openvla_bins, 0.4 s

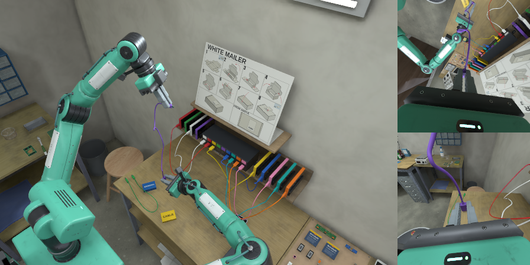R -154 212 1258, -71 -11 70, 57 -68 47, 15. L -107 -99 924, 44 75 49, 36 -65 67, 7. Base. Camera 1256, -1 -72 -69

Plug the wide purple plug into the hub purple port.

135 126 128 128 134 111 0 130 134 144 128 120 120 0 128 128 128
